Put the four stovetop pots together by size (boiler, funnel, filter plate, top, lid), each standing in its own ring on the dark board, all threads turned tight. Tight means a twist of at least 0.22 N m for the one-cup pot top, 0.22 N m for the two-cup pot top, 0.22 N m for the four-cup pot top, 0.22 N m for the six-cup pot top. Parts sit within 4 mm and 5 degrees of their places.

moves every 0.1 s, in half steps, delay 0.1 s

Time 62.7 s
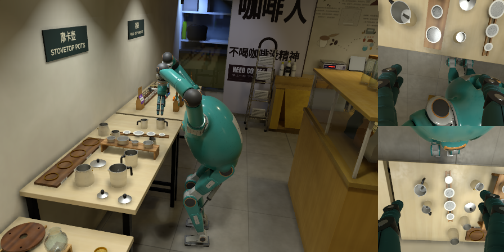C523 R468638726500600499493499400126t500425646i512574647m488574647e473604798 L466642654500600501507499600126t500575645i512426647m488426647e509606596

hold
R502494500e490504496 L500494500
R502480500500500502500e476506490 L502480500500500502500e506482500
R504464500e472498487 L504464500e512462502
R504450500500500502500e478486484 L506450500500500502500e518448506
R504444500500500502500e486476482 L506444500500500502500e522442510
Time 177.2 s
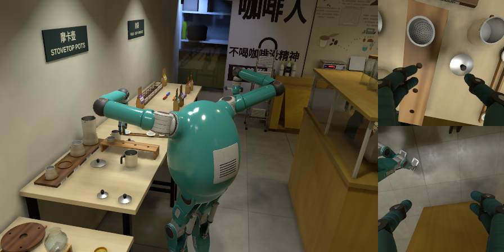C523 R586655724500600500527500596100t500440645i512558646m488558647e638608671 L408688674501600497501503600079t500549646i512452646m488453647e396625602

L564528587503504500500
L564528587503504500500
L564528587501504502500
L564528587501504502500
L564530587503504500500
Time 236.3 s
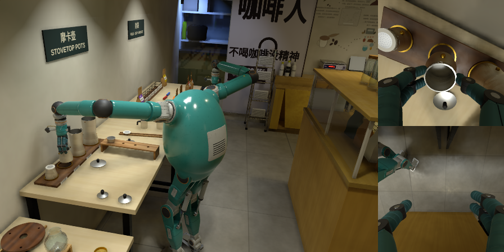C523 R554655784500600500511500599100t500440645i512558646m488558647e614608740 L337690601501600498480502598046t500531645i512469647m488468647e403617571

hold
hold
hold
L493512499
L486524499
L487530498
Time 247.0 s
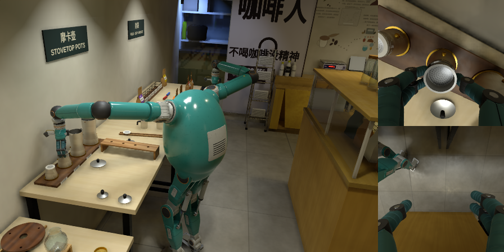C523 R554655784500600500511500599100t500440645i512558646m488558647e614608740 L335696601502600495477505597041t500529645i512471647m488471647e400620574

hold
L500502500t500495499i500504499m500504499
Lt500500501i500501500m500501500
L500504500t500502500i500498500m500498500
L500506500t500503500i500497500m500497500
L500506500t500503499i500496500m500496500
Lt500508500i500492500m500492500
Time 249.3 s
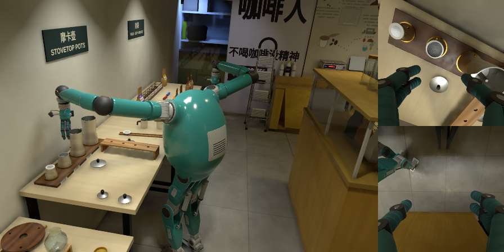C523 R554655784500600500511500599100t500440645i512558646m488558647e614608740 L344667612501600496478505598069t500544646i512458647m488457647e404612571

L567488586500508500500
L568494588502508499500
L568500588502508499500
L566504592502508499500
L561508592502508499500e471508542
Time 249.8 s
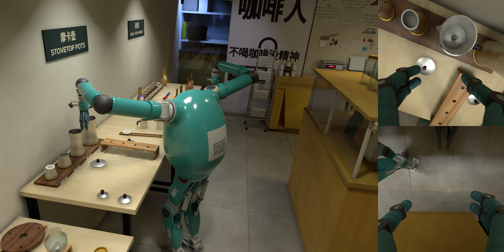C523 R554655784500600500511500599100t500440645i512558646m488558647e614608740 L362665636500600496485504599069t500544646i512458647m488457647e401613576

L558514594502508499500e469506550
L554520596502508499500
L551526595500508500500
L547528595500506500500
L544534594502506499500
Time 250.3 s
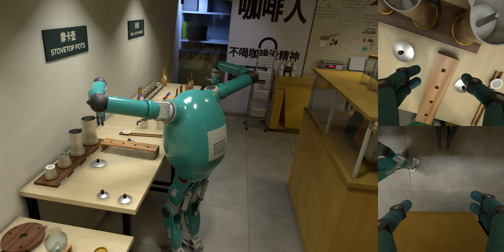C523 R554655784500600500511500599100t500440645i512558646m488558647e614608740 L377670661500600496492504600069t500544646i512458647m488457647e391617593

L540540595502508499500
L535544595503508501500
L534548596503508501500e484526589
L531548595503508501500e489526591
L528550594501508502500e495530593
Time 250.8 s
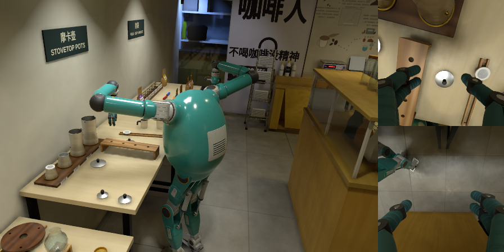C523 R554655784500600500511500599100t500440645i512558646m488558647e614608740 L388682690500600497500503600069t500544646i512458647m488457647e386625617

L530556593500508500500e500534594
L529552592503508501500
L528556590503506501500
L524564583
L522568571501502502500
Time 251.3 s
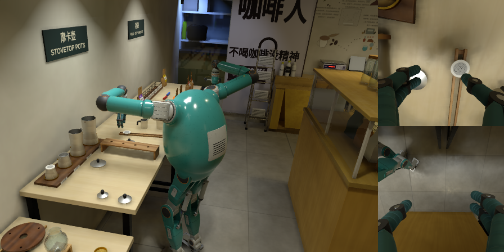C523 R554655784500600500511500599100t500440645i512558646m488558647e614608740 L395696712500600497506503600069t500544646i512458647m488457647e388635641

L513556543
L506538519
L500518504
hold
hold
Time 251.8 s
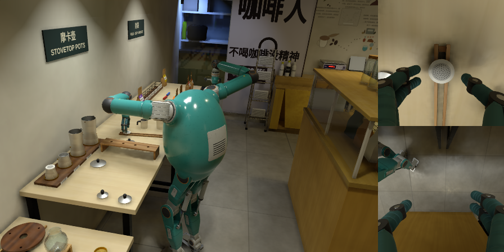C523 R554655784500600500511500599100t500440645i512558646m488558647e614608740 L398707720499600498506502600069t500544646i512458647m488457647e391640648

hold
L502508499t500495500i500505500m500505500
L503514498502500499500
L503522498t500495500
L500524500t500495500i500505500m500505500
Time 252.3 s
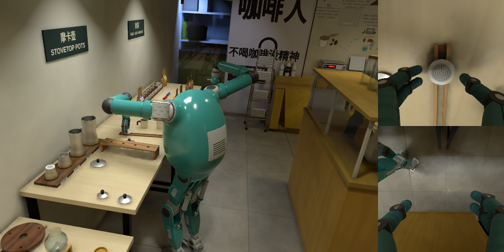C523 R554655784500600500511500599100t500440645i512558646m488558647e614608740 L398710720500600498506502600061t500539646i512462647m488461647e390641647

L500522500t500495500i500505500m500505500
L500514500t500495500i500505500m500505500
L500508500t500495500i500505500m500505500
Lt500495500i500505500m500505500
Lt500495500i500505500m500506500
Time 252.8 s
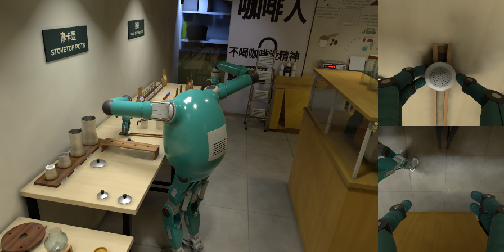C523 R554655784500600500511500599100t500440645i512558646m488558647e614608740 L398713720500600498506502600048t500533646i512468647m488468647e391643647

Lt500498500i500501500m500502500
L500500500499500498500t500495499i500503499m500504499
Lt500491498i500506499m500506498
Lt500490497m500507498
L500498500t500490498i500508499m500508499
L499482498m500508499
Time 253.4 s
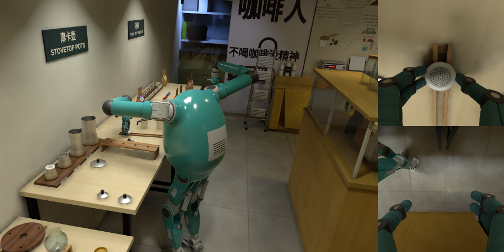C523 R554655784500600500511500599100t500440645i512558646m488558647e614608740 L398713720500600498506502600047t500532645i512468647m488468647e391643648

L497464495
L488442475
L477430451
L466428432500498500500
L459434420500496500500
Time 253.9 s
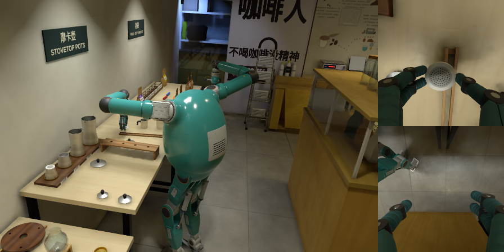C523 R554655784500600500511500599100t500440645i512558646m488558647e614608740 L393698711500600498506502600046t500532645i512469647m488468647e387635637

L457440416500494500500
L456444414499494498500
L456446414499494498500
L457446412
L456450410498494501500
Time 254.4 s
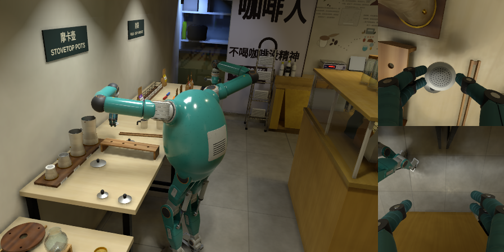C523 R554655784500600500511500599100t500440645i512558646m488558647e614608740 L382683687500600499501501600046t500532645i512469647m488468647e386625613

L453452409498494501500
L453456409499494498500
L454462407499494498500
L453466405500494500500
L451470406500494500500
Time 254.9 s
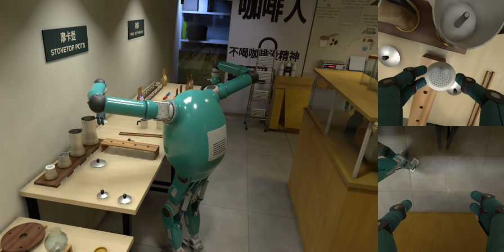C523 R554655784500600500511500599100t500440645i512558646m488558647e614608740 L369671662500600499495501600046t500532645i512469647m488468647e391619592

L450476404500494500500
L449482402498494501500
L448488401498494501500
L448492401500494500500
L448498401500494500500
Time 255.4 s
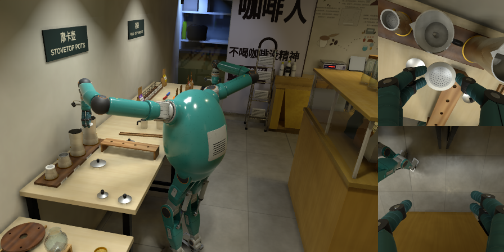C523 R554655784500600500511500599100t500440645i512558646m488558647e614608740 L355667636500600499490501599046t500532645i512469647m488468647e400614577

L449502402500494500500
L451508401498494501500
L451516401498496501500
L453536409500496500500
L460558421
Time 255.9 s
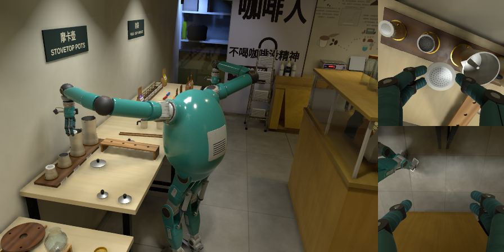C523 R554655784500600500511500599100t500440645i512558646m488558647e614608740 L342671609500600499485501599046t500532645i512469647m488468647e405613570

L471578445
L483586466
L492566486
L498538497
L500516500
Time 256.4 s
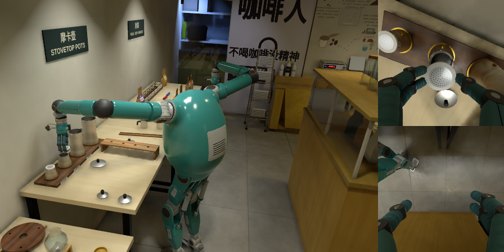C523 R554655784500600500511500599100t500440645i512558646m488558647e614608740 L337689601500600499484501599046t500532645i512469647m488468647e404617570

hold
hold
L490518499498500501500e492502509
L481536499498500504500
L485536502
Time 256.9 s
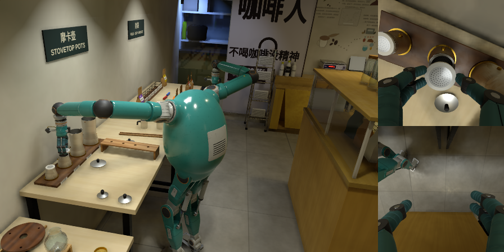C523 R554655784500600500511500599100t500440645i512558646m488558647e614608740 L335692601499600498485502599046t500532645i512469647m488468647e403618571

L495526498
L499512498
L500504500
hold
hold
